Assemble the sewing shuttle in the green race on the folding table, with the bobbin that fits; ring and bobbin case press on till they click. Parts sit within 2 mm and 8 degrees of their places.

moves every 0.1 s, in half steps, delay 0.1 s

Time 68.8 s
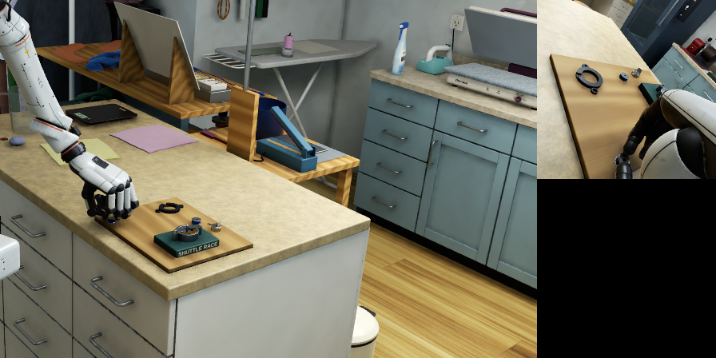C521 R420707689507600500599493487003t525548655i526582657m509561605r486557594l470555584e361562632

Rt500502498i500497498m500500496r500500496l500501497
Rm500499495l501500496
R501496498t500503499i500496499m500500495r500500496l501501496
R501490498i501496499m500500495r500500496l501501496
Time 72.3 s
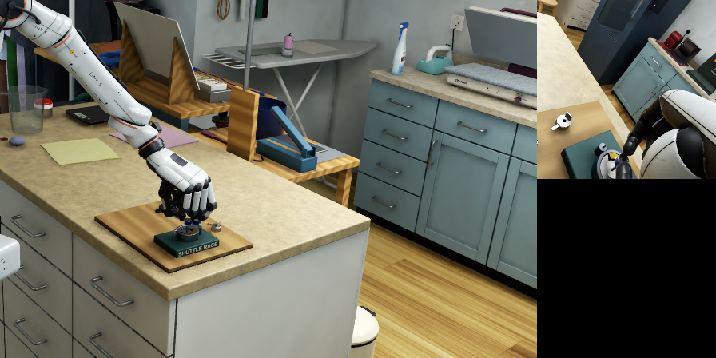C521 R471693666508600498596491474003t525548655i526582657m509563594r485559584l469558576e376562621

R498502499
R500504500
R498506499
R498508499
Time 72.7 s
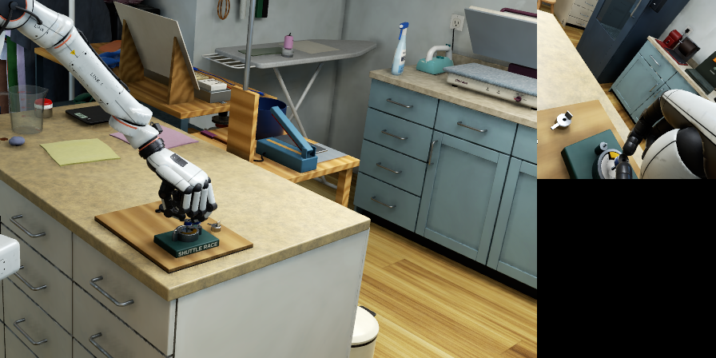C521 R471693666508600497596492473003t525548655i526582657m509563594r485559584l469558576e376563622

R498508499
R499508497
R499508497
R499508497
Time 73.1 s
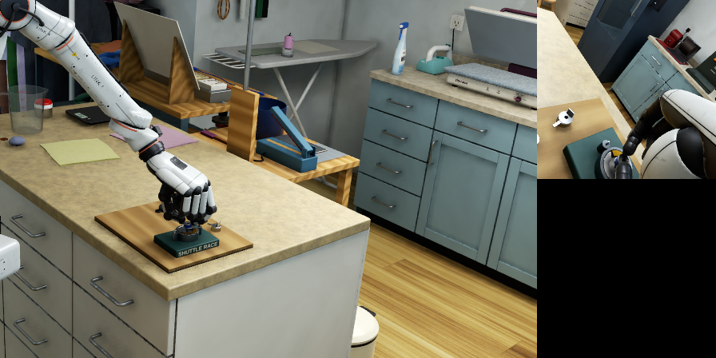C521 R471695666508600497596492473003t525548655i526582657m509563594r485559584l469558576e377563623

R500506500
R500506500
R498508499
R499508497
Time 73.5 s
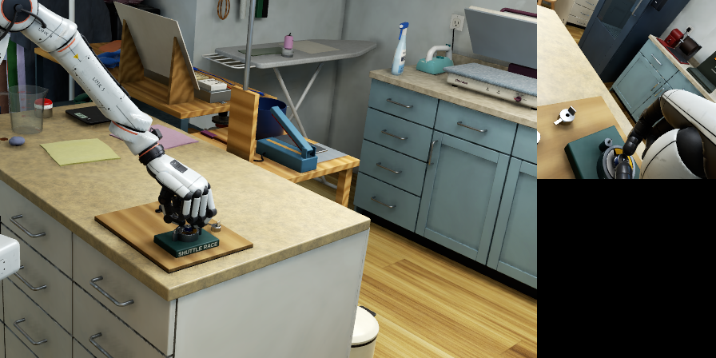C521 R471697667508600497596492473003t525548655i526582657m509563594r485559584l469558576e378564624

R499504497
hold
R498500499
hold
Rt501503499i500497498
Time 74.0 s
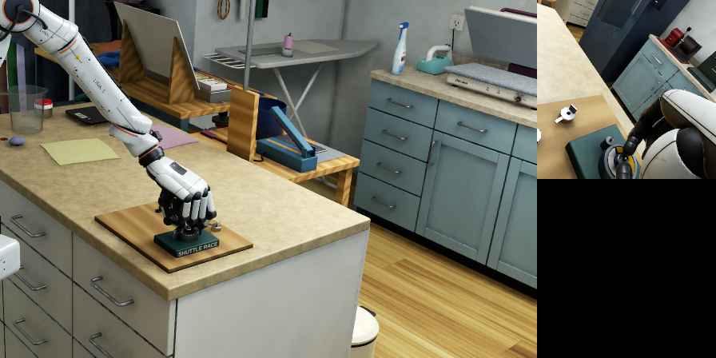C521 R471698666508600497596492473003t525548655i526582657m509563594r485559584l469558576e379564624

Rt500501500i500499500
Rt500499500i500501500
Rt500498500
Rt500497500i500502500
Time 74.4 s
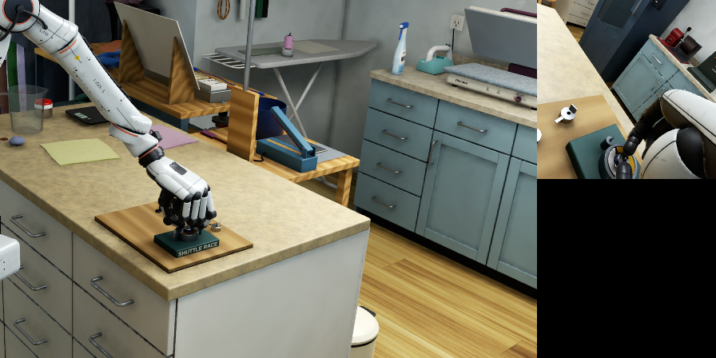C521 R471698666508600497596492473003t525548655i526582657m509563594r485559584l469558576e379564624

Rt500497500i500503500
Rt500495500i499507500m500500502r500499502l500500501
Ri499507500m500499506r500499503l500499502
Rt500498500m499499508
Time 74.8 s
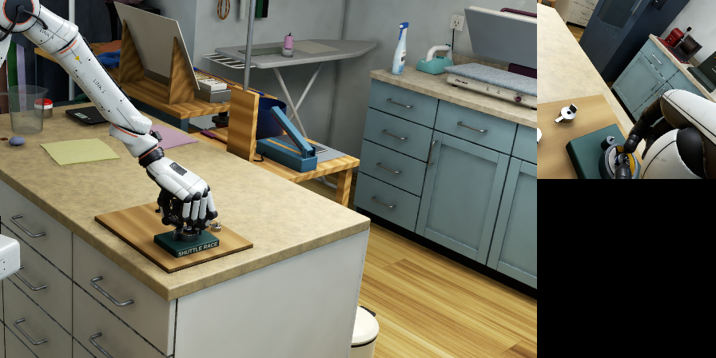C521 R471699666508600497596492473011t525543655i525588657m509562595r486559585l469557576e379564624

Ri500502499m499500507r500500503l501500502
Ri500500499m500500505r500500503l501500502
Rr500500503l501500502
Rt500501500m500500502r500500503l500500502
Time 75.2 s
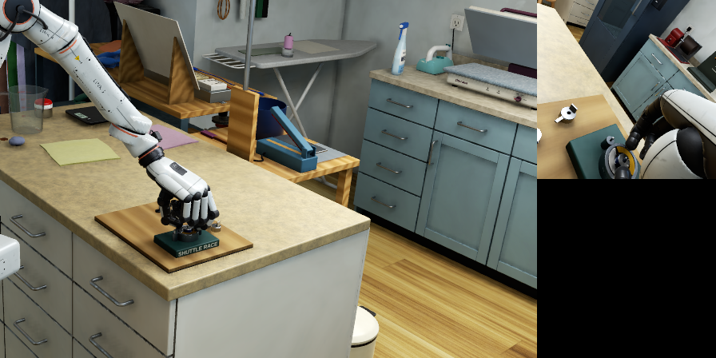C521 R471699666508600497596492473013t524542655i525591657m509561604r486558589l469557580e379564624

Rr500500503l500500502
Rr500500503l500500502
Rl501500502
Rr500499502l501500502
R498496499
R497486503r500499501l501499501
R494474515t499497500i499503500l501499501
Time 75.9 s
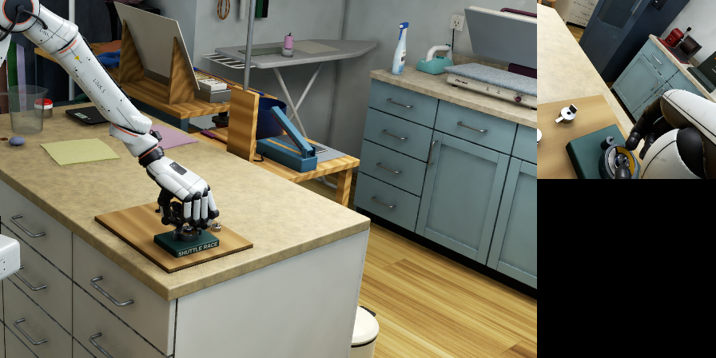C521 R471698667508600497596492473012t525543655i525591657m509561605r486557593l469556584e379564624

R483480543t499491500i499508500
R472492569501500503500t497487505i497513505
R466500588501502503500t497489506i498510506
R463500595501502503500
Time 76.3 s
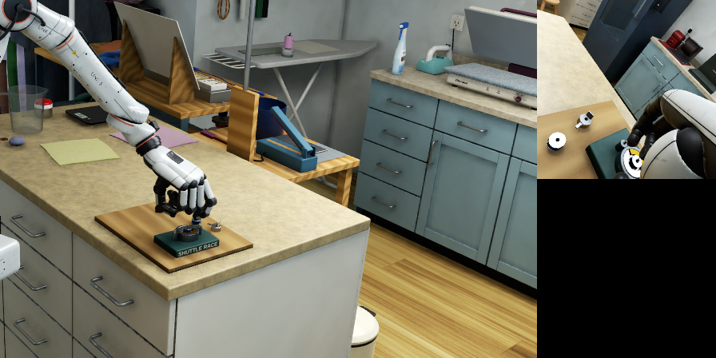C521 R467695678507600497596492472028t523532658i523601660m509562605r486557594l470556584e377564626

R462500599502502505500
R463498597502502505500
R466500590503502503500
R469504582503502503500t501500500
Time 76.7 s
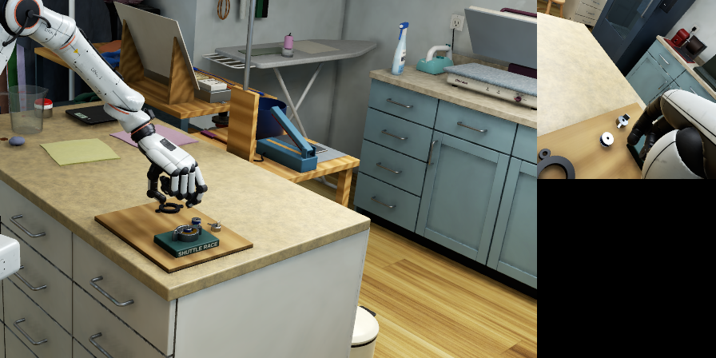C521 R458695699505600498595495470033t521528661i522604663m509562605r486557594l470556584e377569637

R473508567505502504500
R479512552505502504500
R487516532
R493518517
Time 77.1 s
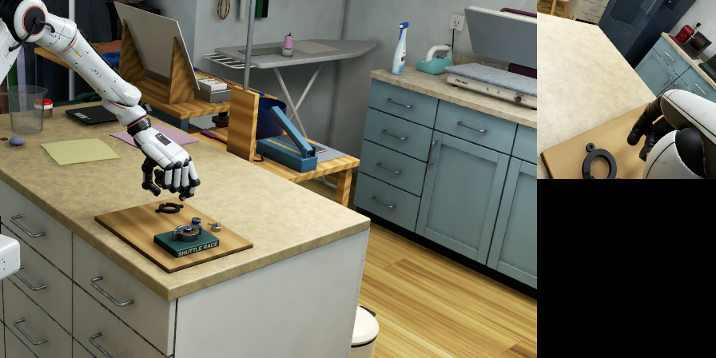C521 R453697714502600499595497468033t522529661i522604663m509562605r486557594l470556584e376574645

R498512506
R500502500502500501500
hold
hold
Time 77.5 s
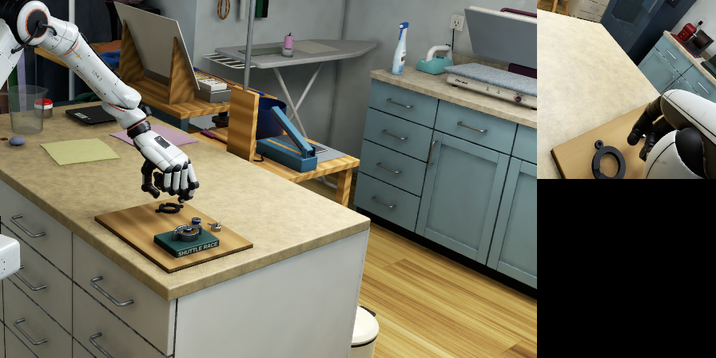C521 R452700715502600500595498468033t522529661i522604663m509562605r486557594l470556584e377576648

R501508503
R501518507
R503524508
R502522505
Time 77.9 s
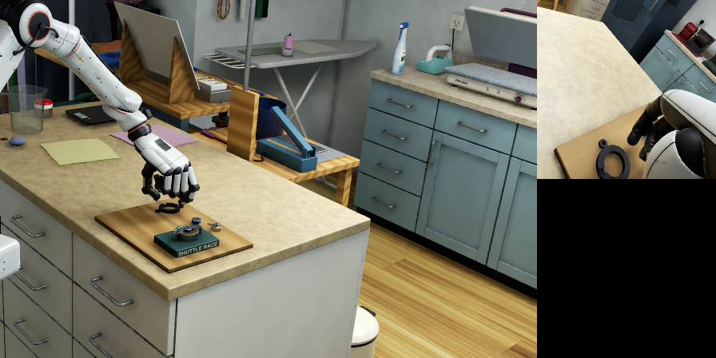C521 R453703716502600500595498468033t522529661i522604663m509562605r486557594l470556584e378578649

R501518503
R499516502
R500510500
R500508500
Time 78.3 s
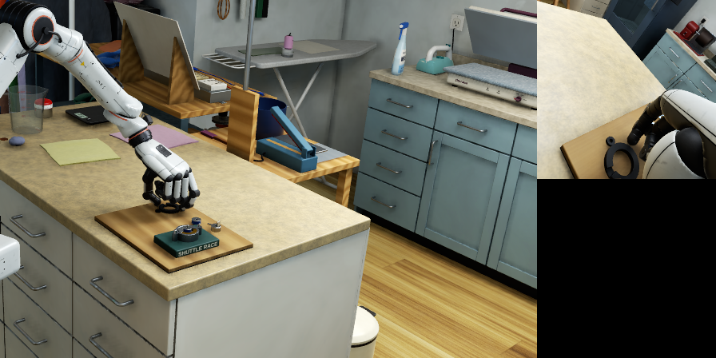C521 R453707717502600500595498468033t522529661i522604663m509562605r486557594l470556584e379580651

hold
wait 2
Ri501496494
hold
Ri501496495
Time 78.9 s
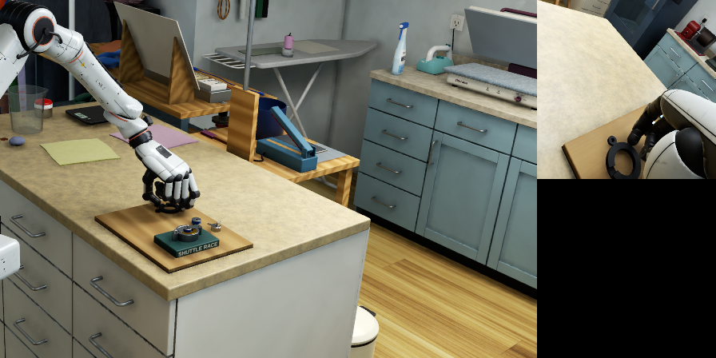C521 R453707718501600500595499468032t521529661i523602659m509562605r486557594l470556584e379581652

Rt501501500i500501501
Rt501507499i500496500m500500498r500500498l500500499
Rt502513497i501491498m500499495r500500496l500500496
R500502496500500500500t502514496i502489496r500500496l501500496
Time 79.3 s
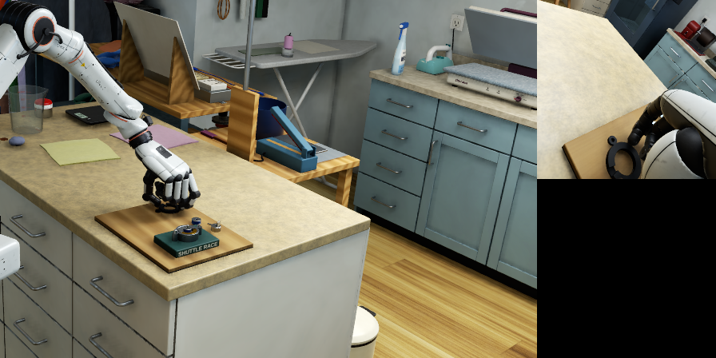C521 R453707718502600500595499468030t521530660i523601658m509562604r486557593l470556584e379581652

Ri502488495m500500495r500500496l501501496
R500500496m500500495r500500496l501501496
R499496497r500501496
R499492497m500500496r500501496l500501497
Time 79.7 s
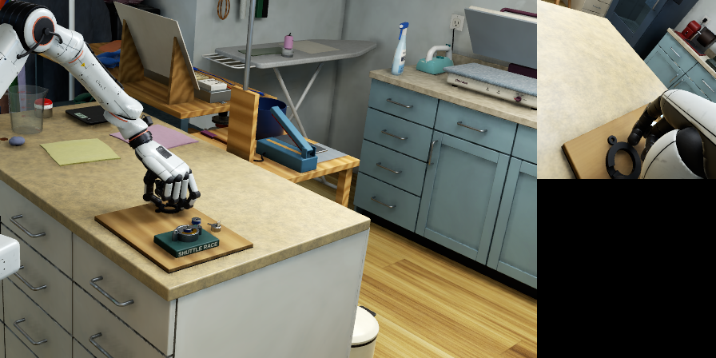C521 R453707717501600500595499468029t523531659i523601658m509561597r486557587l470557578e379581652

R499486497m500500496r500501496l500501497
R501486498t500513496i502488495m500501496l500501497
Rr499501497
Rt501515492i503486494m500502498r499502498l500501498
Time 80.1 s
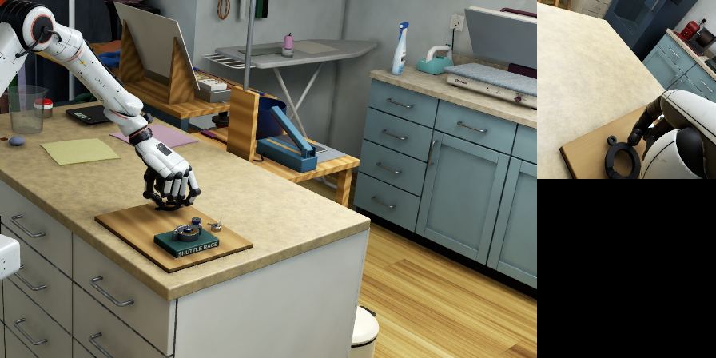C521 R453705717501600500595499468028t523531659i523600657m509562592r486558583l469558574e379580651

hold
Ri502486495m500502498r500502498l500501499
R499488497
R499472497
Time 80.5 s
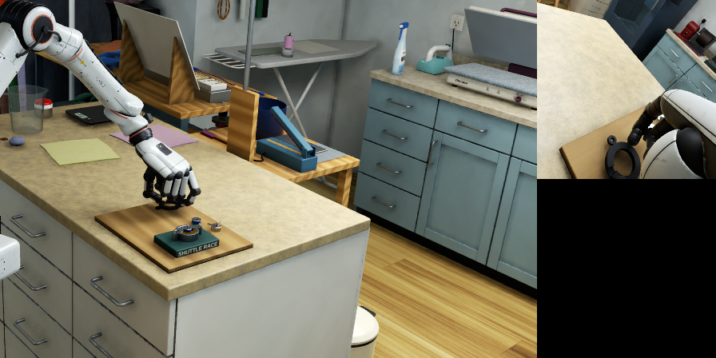C521 R453705717501600500595499468030t523530657i524600657m509564590r486560581l469559573e379580651

R503456488
R510446470499498502500
R519450447
R526464426501498503500
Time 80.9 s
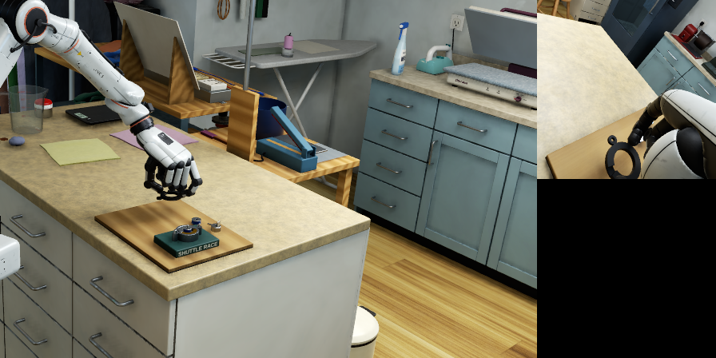C521 R455695713501600500595499469031t523530657i523600657m509564590r486560580l469559573e377575646

R529480412500498504500
R530490404t499515495m500500499r500501499
R532496405499498502500
R531498407499498502500
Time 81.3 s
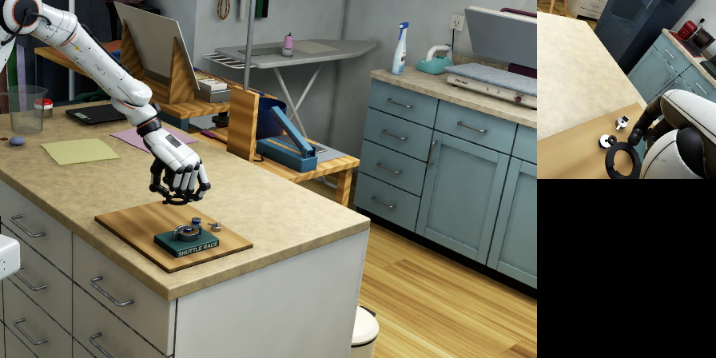C521 R461692694499600501596501471031t523530657i523600657m509564589r486561580l469559573e377568634

R529498412499498502500
R526498420i503485494
R522500431499498502500
R517502442
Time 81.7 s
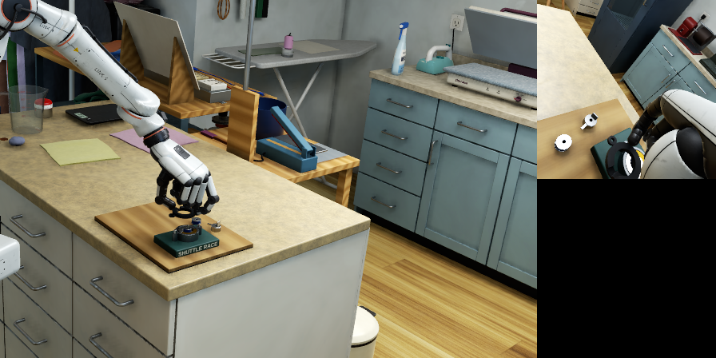C521 R468692676497600501596503472031t522530657i524600657m509564589r486561580l469559573e377564625

R514504456
R509506471498500499500
R502506484
hold
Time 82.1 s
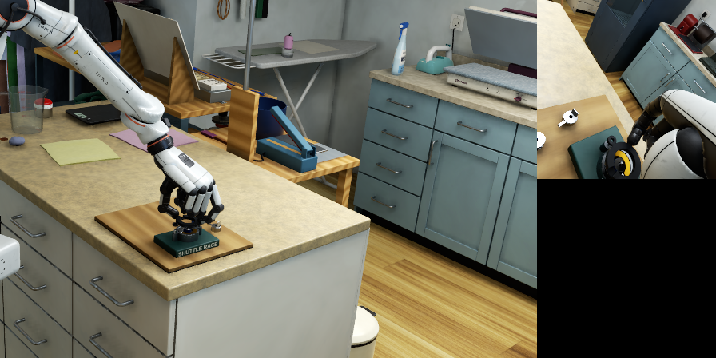C521 R471693668496600500596504473031t522530657i524600657m509564589r486561580l469559573e378563621

hold
R500498500
hold
hold
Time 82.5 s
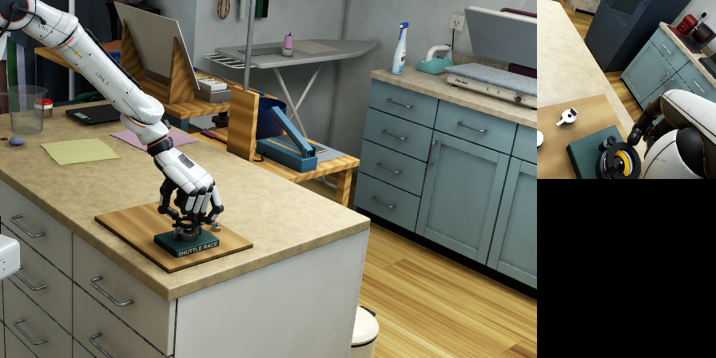C521 R471694667496600500596504473031t522530657i524600657m509564589r486561580l469559573e378563621

R498500499499500497500
R498504499500502496500
R498506499
R498506499501500498500
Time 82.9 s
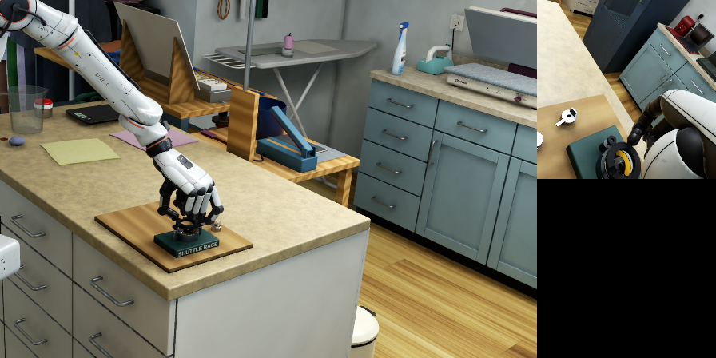C521 R471694667498600500596502472031t522530657i524600657m509564589r486561580l469559573e378563621

R498506499
R498506499
R499506497
R498506499
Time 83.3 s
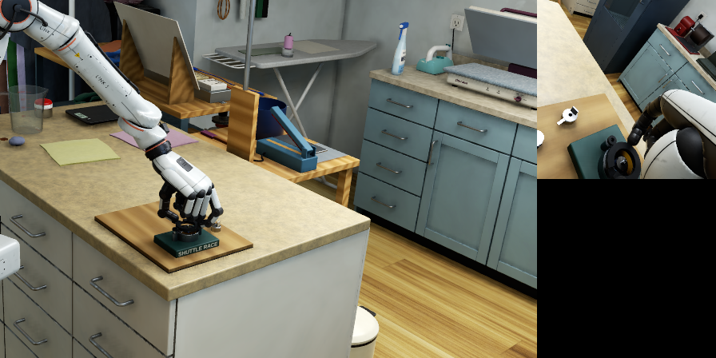C521 R471696667499600500596501473031t522530657i524600657m509564589r486561580l469559573e379564622

R498508499t500515496i502485493
R498506499
hold
hold
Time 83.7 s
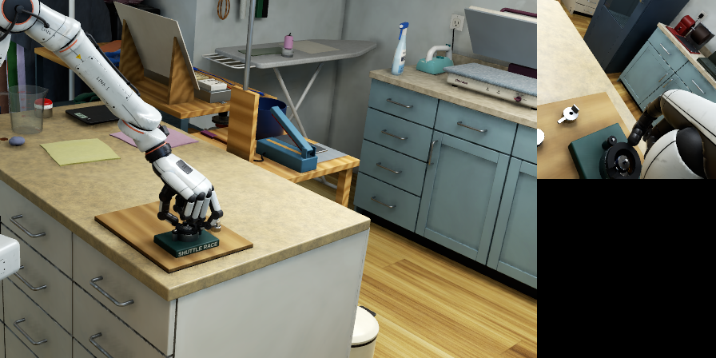C521 R471697667499600500596501473031t522530657i523600656m509564589r486561580l469559573e379564622

R498506499
R498510499
R498516499
R496522498
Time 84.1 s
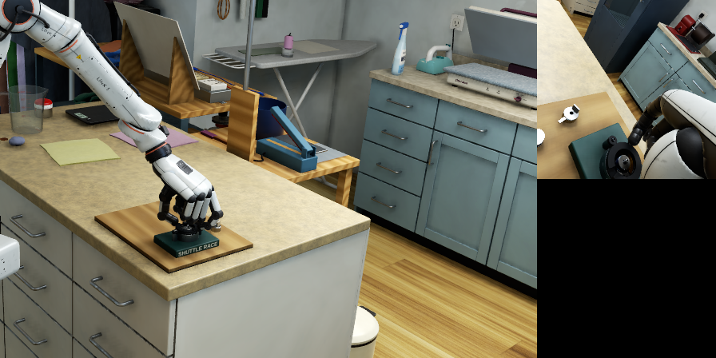C521 R471698667498600500596502472031t521530657i523600656m509564589r486561580l469559573e380564623

R496526498
R496528498t503516496i502486497
hold
hold
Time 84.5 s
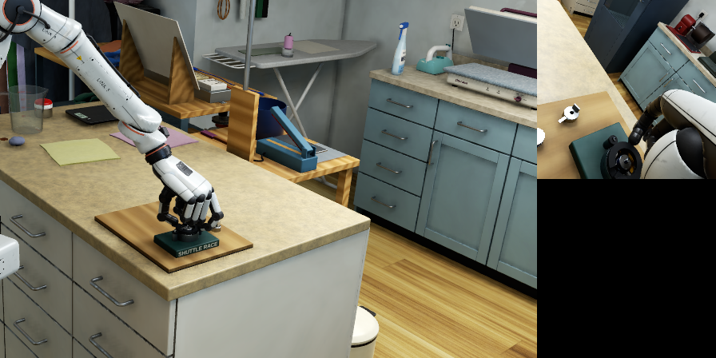C521 R471698667499600501596502472032t521530655i524600655m509564589r486561580l469559573e380565623

R496516498
R496506498
R496498498
R498492499
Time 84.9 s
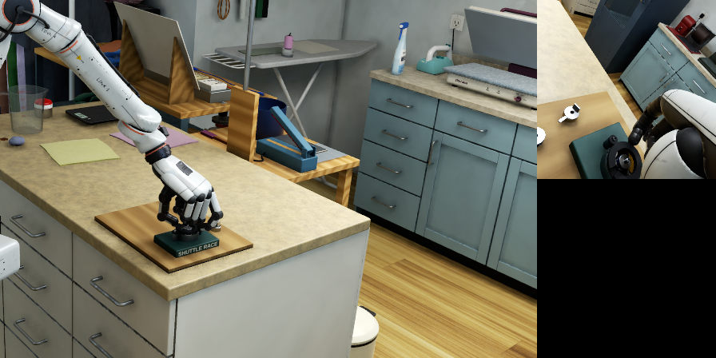C521 R471698667499600500596501473031t522530656i523601656m509564589r486561580l469559573e380564623

hold
R499494497
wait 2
Rt502512497i502489496
Rt500504499i500496499
Rt500499501i500500501
Rt499499501i499502503
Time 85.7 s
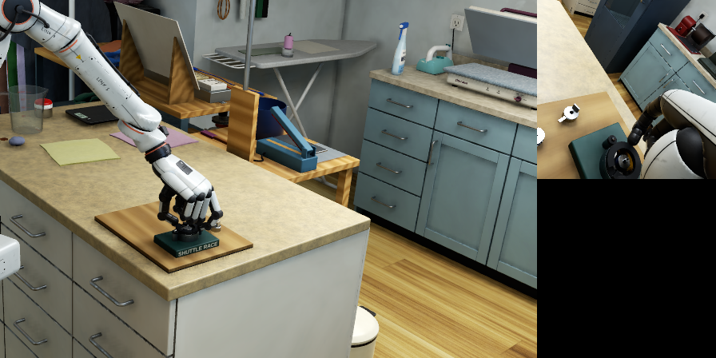C521 R471698667499600500596501473030t522531657i524600657m509564589r486561580l469559573e379564622

Rt499498503i499503505
Rt498498505i499504507m500499504r500499502l500499502
Rt498499504i499503505m500499508r500498506l500500504
Rm500499508r500498505l501497507
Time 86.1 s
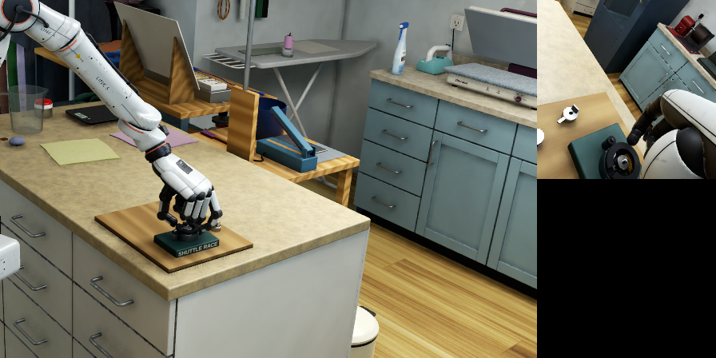C521 R471697667499600500596501473035t520528661i522605664m509564591r486560581l469559574e379564622

Rt500500501m500499507l501498505
Rt499500501r500500503l501498504
Rt500499501r500500503
Rt502498502
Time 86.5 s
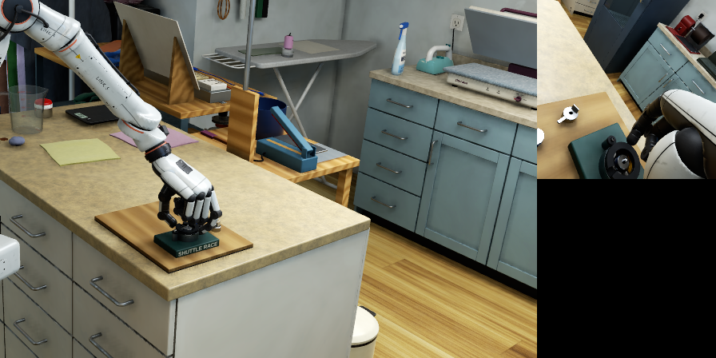C521 R471697667498600500596501473035t519528663i522606665m509562600r486559587l469556580e379564622

Rr500499502
R500496500
R501484503
R505474509500502500500t501503495i500498495m500500506r500499505l501499504
R522480531499510497500t503509490i502492491
